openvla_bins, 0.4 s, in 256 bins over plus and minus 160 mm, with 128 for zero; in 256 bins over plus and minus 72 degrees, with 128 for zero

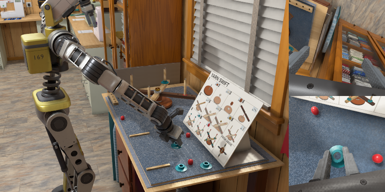R 139 197 1356, 41 59 70, 73 25 -63, 24. L -326 -452 1981, 26 84 47, -43 -34 84, 110. Base. Camera 778, -2 -92 -39

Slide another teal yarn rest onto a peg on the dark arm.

138 77 183 129 130 129 0 128 128 128 128 128 128 255 128 128 128
